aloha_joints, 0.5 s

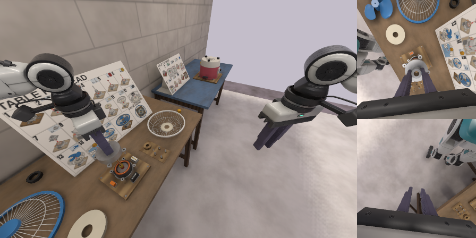R joints 101 68 -90 120 99 -98 42, 380 -301 229, 0 0 -100, -17 98 0, 28. L joints 109 56 -101 117 101 -89 12, 397 238 216, 0 1 -100, 75 67 1, 31. Torso joints 394. Base. Camera 153 -4 569, 73 -3 -68, -4 -100 0
[1.895, 0.978, -1.768, 2.048, 1.760, -1.559, 0.208, 0.24, 1.769, 1.190, -1.562, 2.086, 1.730, -1.702, 0.733, 0.22, 0.394, 0.000, 0.000, 0.000]

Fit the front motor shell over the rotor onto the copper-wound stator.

[1.882, 0.963, -1.790, 2.046, 1.745, -1.522, 0.174, 0.00, 1.771, 1.191, -1.561, 2.085, 1.733, -1.704, 0.731, 0.22, 0.393, 0.000, 0.000, 0.000]
